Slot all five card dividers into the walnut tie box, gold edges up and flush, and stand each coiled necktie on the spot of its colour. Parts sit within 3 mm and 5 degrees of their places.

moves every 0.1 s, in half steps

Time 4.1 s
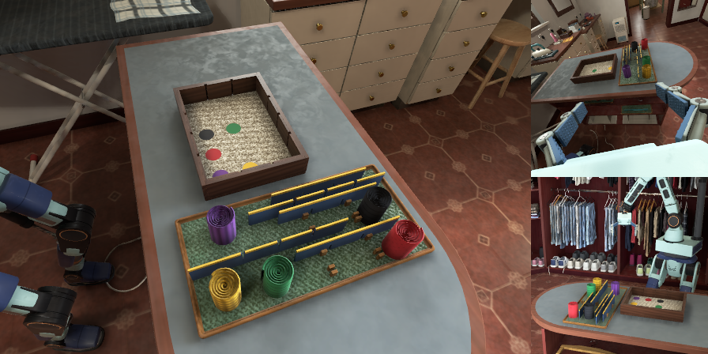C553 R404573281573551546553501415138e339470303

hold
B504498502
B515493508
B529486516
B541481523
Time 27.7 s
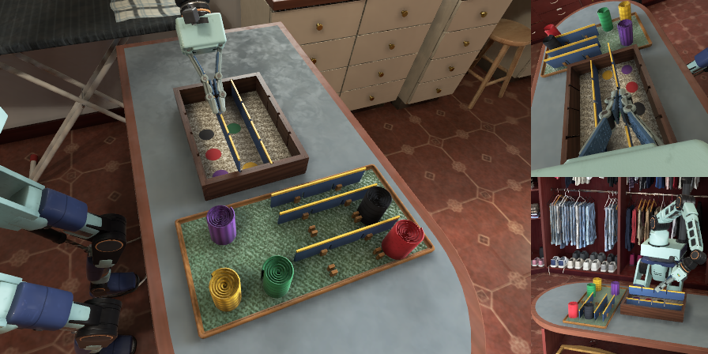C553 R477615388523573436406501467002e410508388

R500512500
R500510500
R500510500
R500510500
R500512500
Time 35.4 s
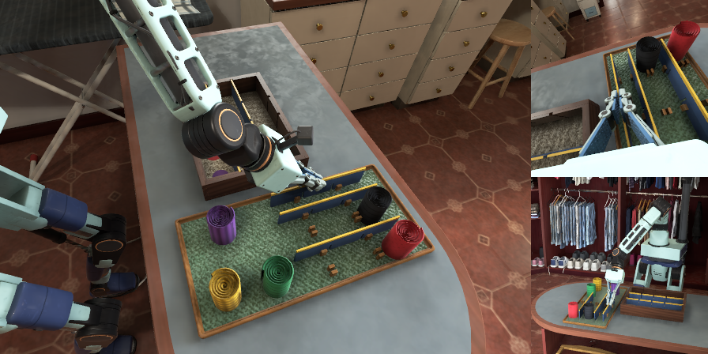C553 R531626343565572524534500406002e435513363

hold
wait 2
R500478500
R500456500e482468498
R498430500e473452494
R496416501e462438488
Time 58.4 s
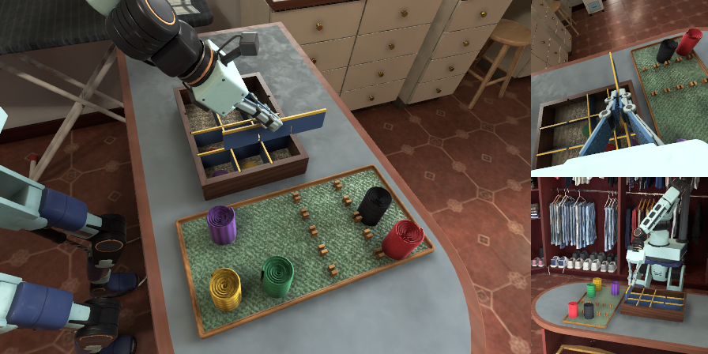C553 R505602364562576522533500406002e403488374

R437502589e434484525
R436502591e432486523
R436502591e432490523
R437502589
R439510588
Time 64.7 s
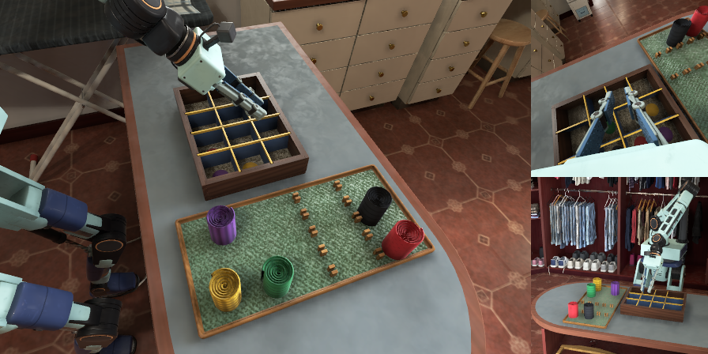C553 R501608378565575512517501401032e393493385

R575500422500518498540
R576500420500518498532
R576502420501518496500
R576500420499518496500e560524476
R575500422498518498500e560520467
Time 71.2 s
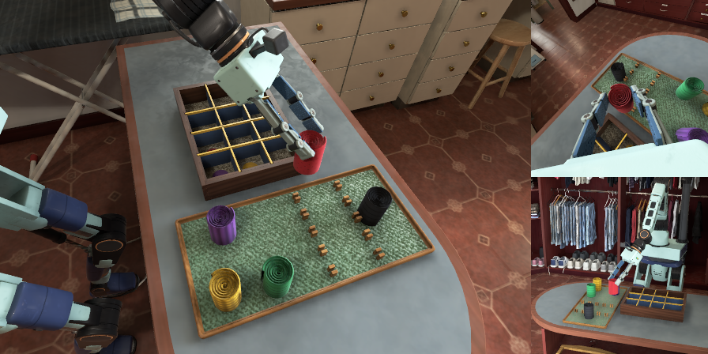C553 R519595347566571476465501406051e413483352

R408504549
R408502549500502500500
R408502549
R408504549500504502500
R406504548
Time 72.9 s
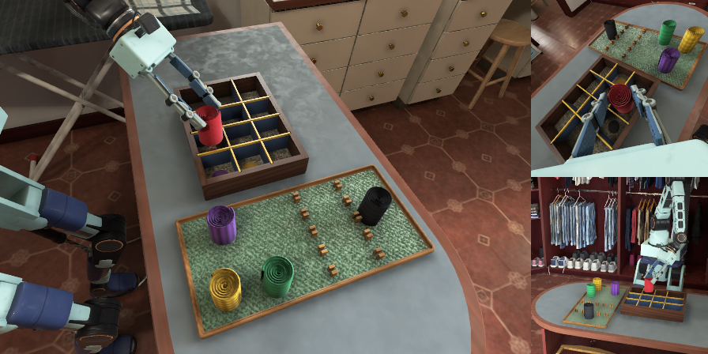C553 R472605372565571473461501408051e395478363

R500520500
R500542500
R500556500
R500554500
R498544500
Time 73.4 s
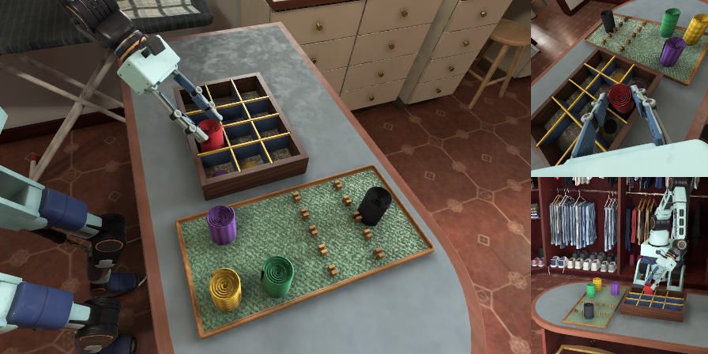C553 R472615372565571473461500408051e401485370

R498528500
R500512500
hold
hold
R500500498500500500514
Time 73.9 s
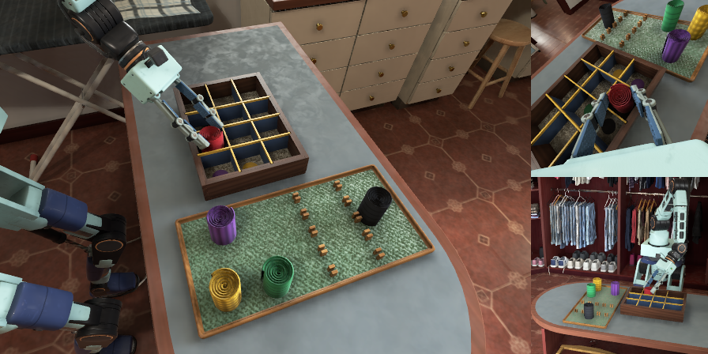C553 R472619372565571473461501408051e402487372

R500500500500500500510
hold
hold
hold
hold
R500478498
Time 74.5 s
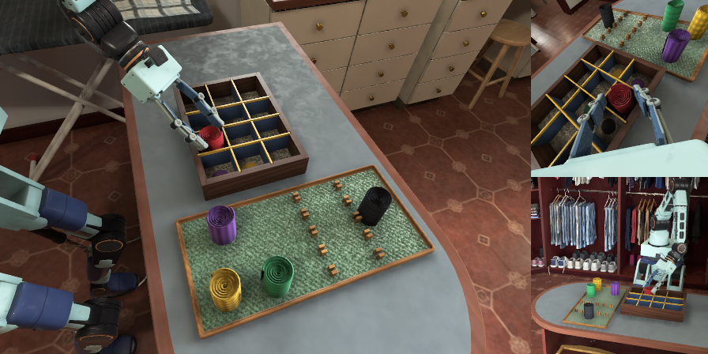C553 R472619372565571473461501408062e402487372

R500454492500502500500
R503444464502510500500
R508450432502520502508
R513472409502526502500
R513492398502528502500
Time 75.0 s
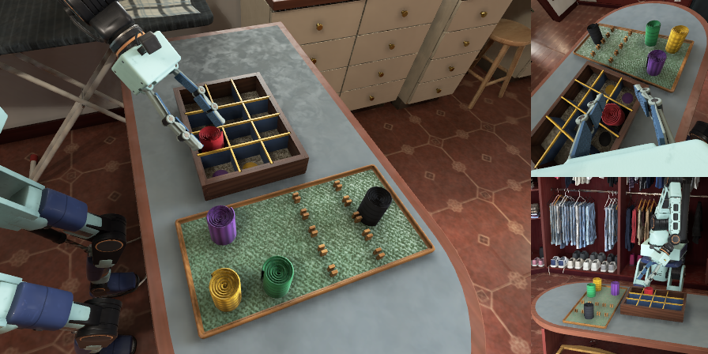C553 R474607358560573466450502414069e398479361

R512502394501530504500
R511506396501530504500
R514506401502528502500
R514510411502524502500e523508488
R512514433502518500500
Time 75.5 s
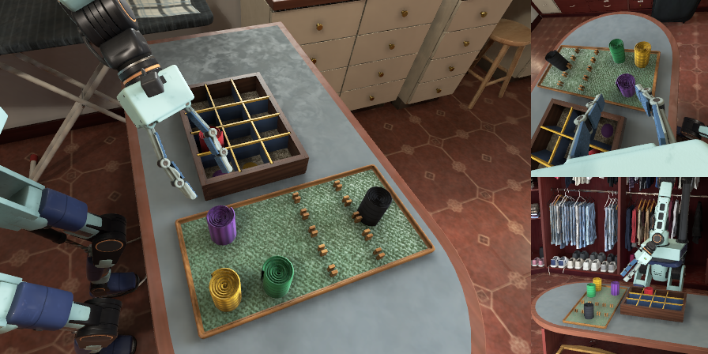C553 R478609331547575454429501430070e405479354

R509516457500512500500
R506510479
R504504493
hold
hold
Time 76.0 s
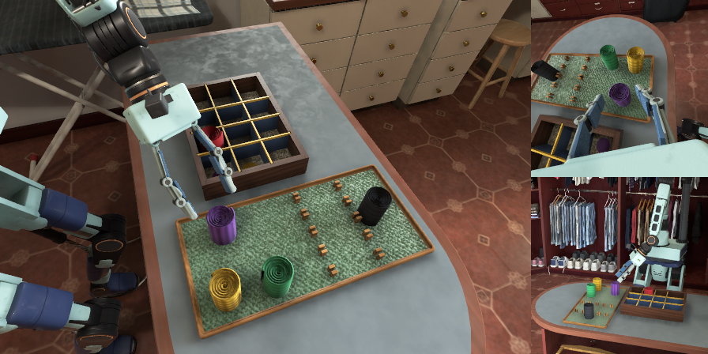C553 R479611324544575451425501434070e408481355

hold
R510508492
R518514483502500500500
R518524483
R511530488
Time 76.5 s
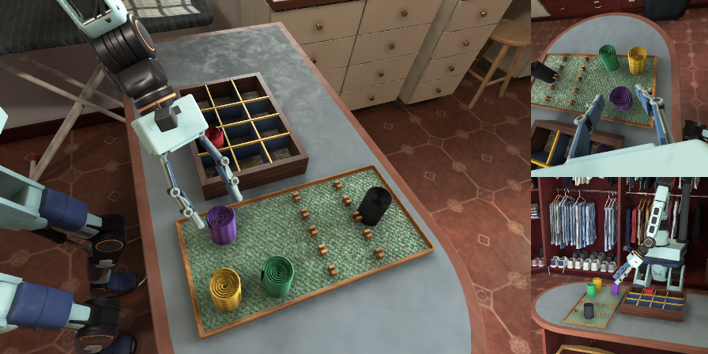C553 R482615321544576452425501434070e411483355

R505530495500498500500
R502526498
R500516500
hold
hold
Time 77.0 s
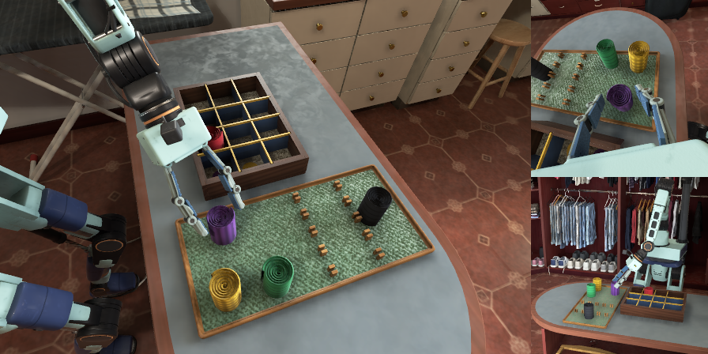C553 R483620321544576452426501433070e415487358

R500500500500500500472
hold
hold
hold
hold
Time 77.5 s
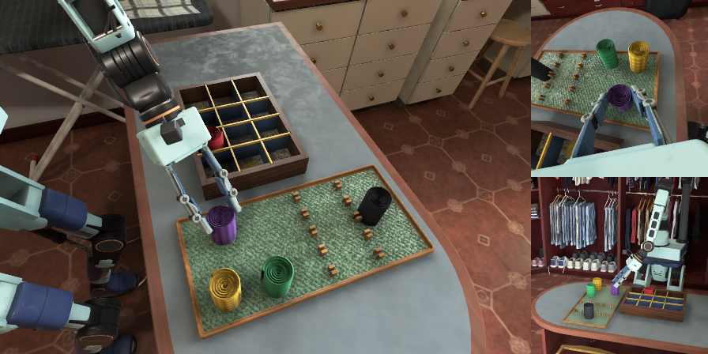C553 R483620321544576452426501433052e415487358

hold
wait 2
R500480500
R500458500
R498434500
R500418502
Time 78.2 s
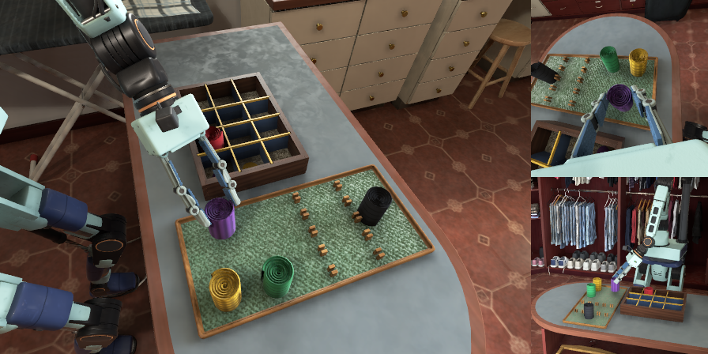C553 R483611321545576452426501433051e410481353

R499416516500496500500
R497426534500492500500
R493454562498486500500
R493482584498480500500
R491498594498478500500
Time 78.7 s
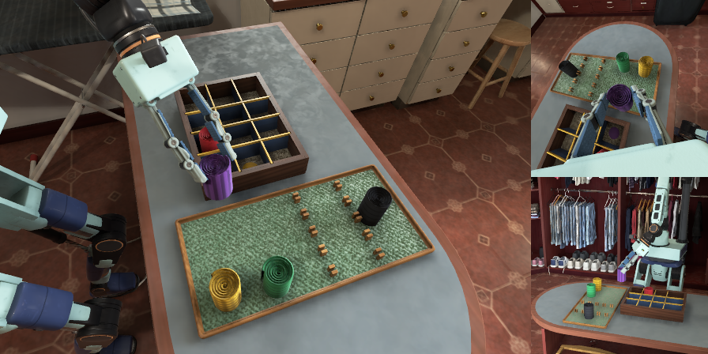C553 R481596334550575457434501425051e396473347

R489504594500478500500
R490514586502478500500
R492526578502480500500
R494536548500488500500
R498538520
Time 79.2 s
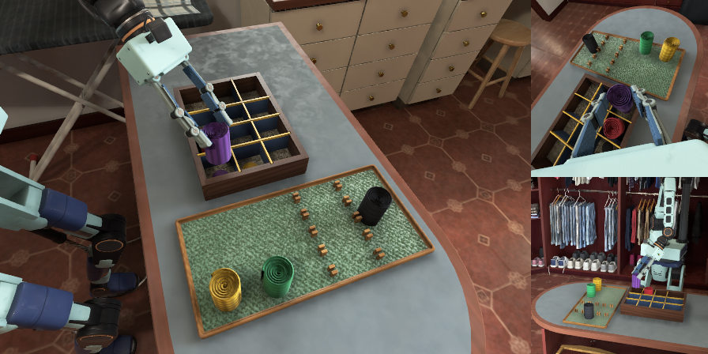C553 R478601355556575466448501415051e397475354

R500526502
R500512500
hold
R500502500
hold
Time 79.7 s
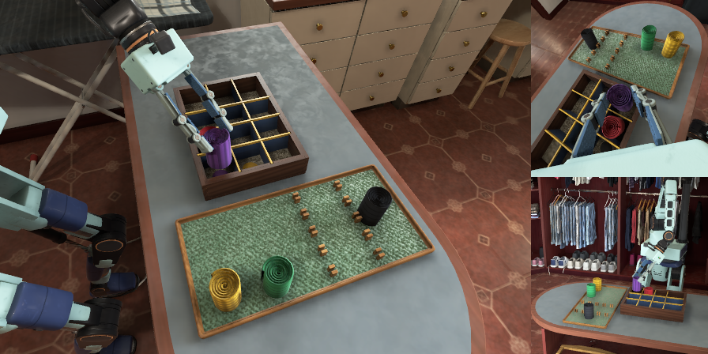C553 R479605356556575467448501415051e399477357

hold
hold
R500520500500498500500
R500542498
R500554500
R500554500
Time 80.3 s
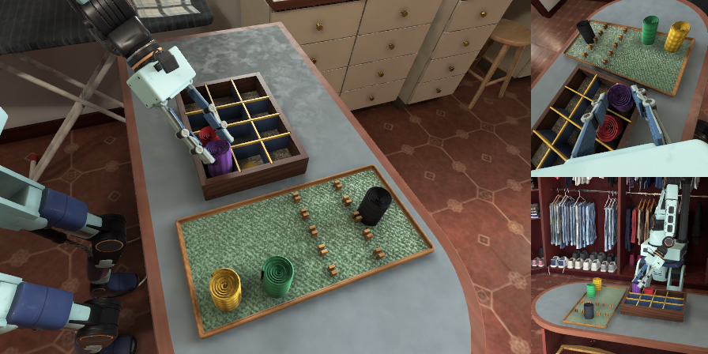C553 R478614356557575467449501414051e403481361

R500542500502500500500
R500526500
R498512498
hold
hold
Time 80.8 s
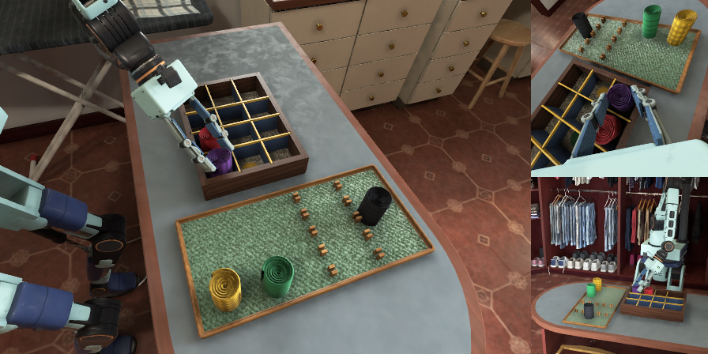C553 R479619355557576468449502414051e407485365

R500502500
R500502500500500502515
R500502500500500502510
hold
hold
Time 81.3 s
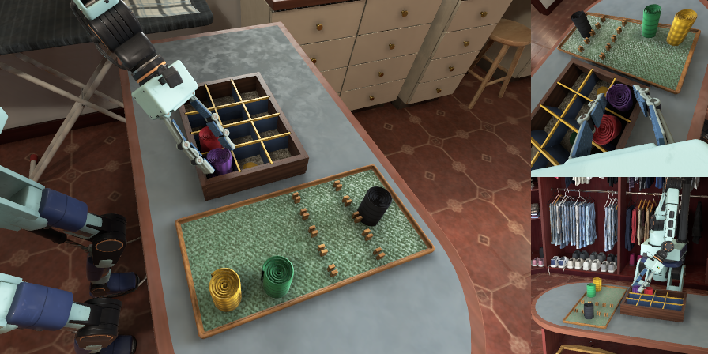C553 R478619355556576467449501414062e407486365

hold
hold
R500478500
R506456499
R530444492500500498500
R559448483498500498508
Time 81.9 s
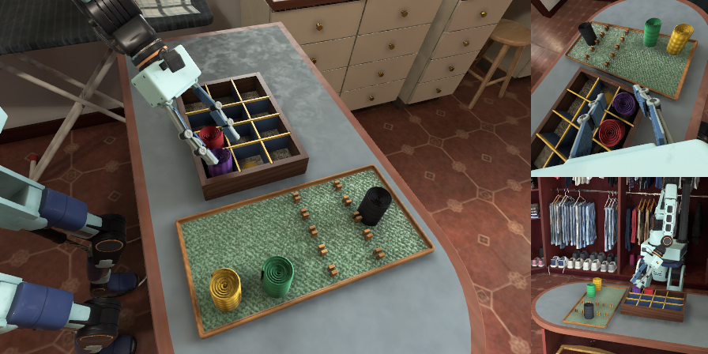C553 R483610354557576467449501414062e404481360

R580468478
R593490476498498498500
R599500473
R597502473498496498500
R597502473499496496500
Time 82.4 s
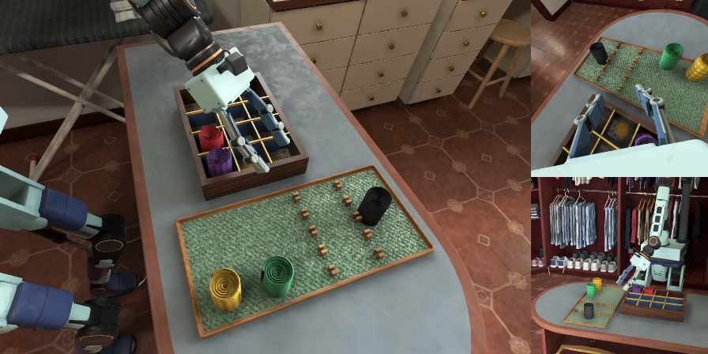C553 R509607347558574467450501413070e414486356

R599502473
R597502475499498496500
R597502475
R599502475499496496500
R597502475
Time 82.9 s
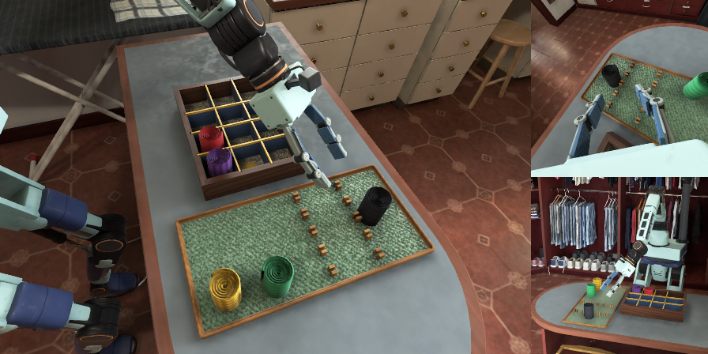C553 R536608340560573467451500413070e429497351

R588506477
R582508478499498496500
R563514482
R539516490
R519510496500498498500
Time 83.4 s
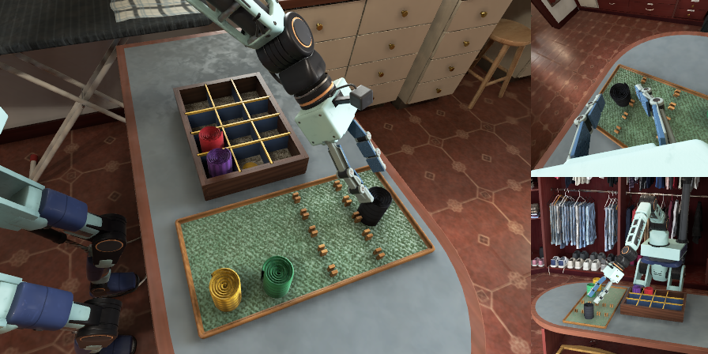C553 R553611334561572467452500412070e440509344

hold
R502500502
hold
hold
hold
R514506493
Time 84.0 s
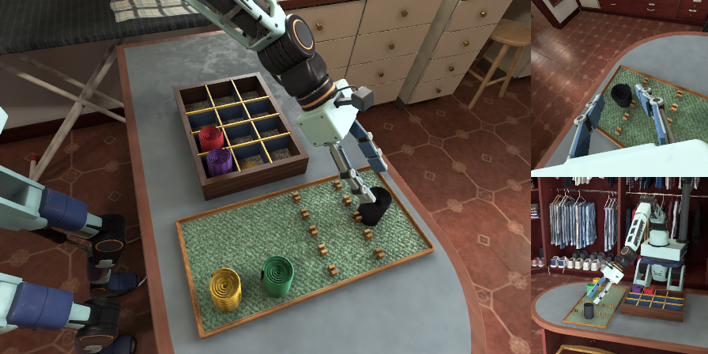C553 R553611335562571467452501412070e440510344

R525514487
R524526484
R516532491
R509532498
R502528498
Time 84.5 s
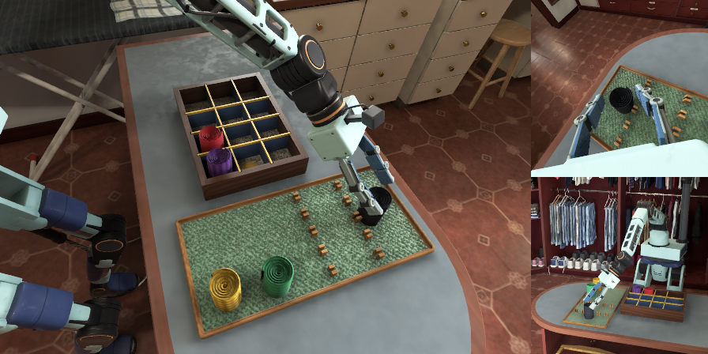C553 R558618332562571467452501412070e444517342

R500516500
hold
hold
hold
R500498500500500500472
hold
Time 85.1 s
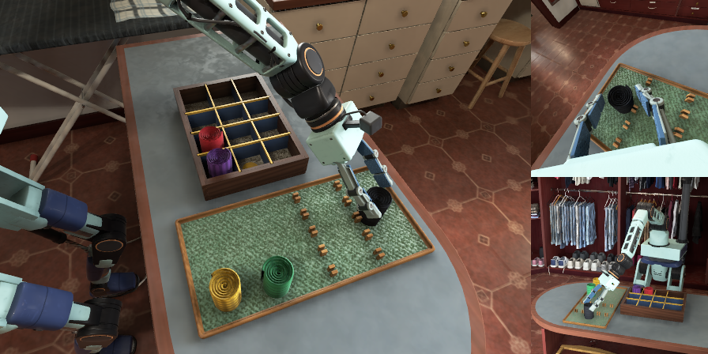C553 R558619332562571467452501412068e445518343

R500500500
hold
hold
hold
hold
hold
